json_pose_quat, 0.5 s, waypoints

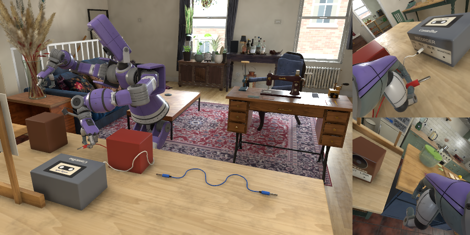R 400 -351 243, 0 0 -100, 100 0 0, 13, tips 17 27 106, 17 67 108, 7 43 74, -10 40 66. L 550 215 73, 16 -2 -99, -10 -100 0, 0, tips 17 -35 105, 19 -57 107, 6 -44 63, -10 -43 56. Base. Camera 1246 1243 646, -76 -56 -34, -59 81 0
{"right": {"position": [0.400, -0.351, 0.243], "rotation": [0.001, 0.707, 0.708, -0.001], "gripper": 0.013, "thumb": [0.017, 0.027, 0.106], "index": [0.017, 0.067, 0.108], "middle": [0.007, 0.043, 0.074], "ring": [-0.010, 0.040, 0.066]}, "left": {"position": [0.550, 0.215, 0.073], "rotation": [0.004, 0.996, -0.048, 0.081], "gripper": 0.000, "thumb": [0.017, -0.035, 0.105], "index": [0.019, -0.057, 0.107], "middle": [0.006, -0.044, 0.063], "ring": [-0.010, -0.043, 0.056]}, "base": [0.000, 0.000, 0.000]}

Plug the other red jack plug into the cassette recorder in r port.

{"right": {"gripper": 0.014, "middle": [0.007, 0.044, 0.073]}, "left": {"position": [0.599, 0.300, 0.037], "rotation": [-0.012, 0.985, 0.149, 0.083], "thumb": [0.020, -0.054, 0.094], "index": [0.023, -0.038, 0.094]}}
